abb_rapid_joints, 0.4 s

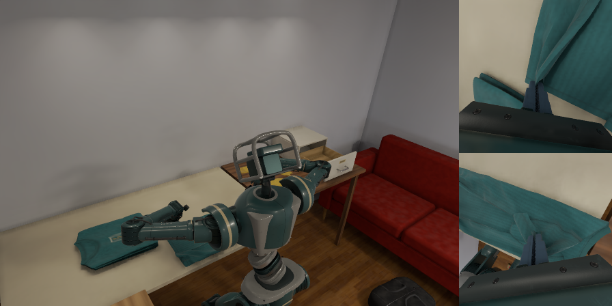R joints 84 74 -82 127 -82 75 23, 368 -228 925, 9 32 -94, 49 -84 -24, 3. L joints 90 64 -109 125 -127 64 -18, 440 254 833, 43 0 -90, -90 0 -43, 3. Torso joints 337. Base. Camera -744 755 1944, 72 -52 -46, -57 -82 5
T_ROB_R: MoveAbsJ [84.1,74.1,-81.6,127.2,-82.2,75.2,23.4], vmax, fine, tool0;
T_ROB_R: g_MoveTo 3.2;
T_ROB_L: MoveAbsJ [89.7,64.5,-109.1,125.4,-126.7,64.3,-18.2], vmax, fine, tool0;
T_ROB_L: g_MoveTo 3.4;
Set_torso [337.2];
Set_base [0.0,0.0,0.0];

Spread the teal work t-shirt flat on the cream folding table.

T_ROB_R: MoveAbsJ [78.3,78.3,-84.7,133.3,-86.9,70.6,24.8], vmax, fine, tool0;
T_ROB_R: g_MoveTo 0.0;
T_ROB_L: MoveAbsJ [86.3,66.2,-110.4,128.6,-136.2,63.0,-13.1], vmax, fine, tool0;
T_ROB_L: g_MoveTo 2.3;
Set_base [-0.1,0.0,0.0];
